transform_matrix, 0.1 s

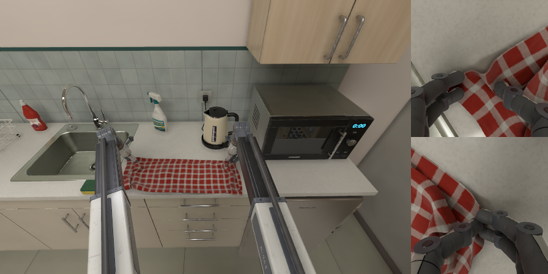R 747 -20 33, 12 7 -99, 70 -71 3, 0, tips 0 -4 143, 12 4 145, -12 6 145. L 677 534 19, 31 -9 -95, -42 -91 -5, 36, tips 0 27 146, 12 -26 147, -12 -27 146. Camera 46 14 763, 76 13 -63, 16 -99 0
right matrix: 0.701 0.704 0.116 0.747 0.701 -0.709 0.071 -0.020 0.132 0.031 -0.991 0.033; gripper: 0.000; thumb: 0.000 -0.004 0.143; index: 0.012 0.004 0.145; middle: -0.012 0.006 0.145
left matrix: 0.854 -0.421 0.306 0.677 -0.415 -0.906 -0.087 0.534 0.314 -0.052 -0.948 0.019; gripper: 0.036; thumb: 0.000 0.027 0.146; index: 0.012 -0.026 0.147; middle: -0.012 -0.027 0.146

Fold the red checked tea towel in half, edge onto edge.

right matrix: 0.701 0.704 0.116 0.746 0.701 -0.709 0.071 -0.017 0.132 0.032 -0.991 0.042; thumb: 0.000 -0.005 0.143; index: 0.012 0.005 0.145; middle: -0.012 0.005 0.145
left matrix: 0.856 -0.420 0.302 0.677 -0.411 -0.907 -0.095 0.534 0.313 -0.043 -0.949 0.015; thumb: 0.000 0.027 0.145; middle: -0.012 -0.025 0.147
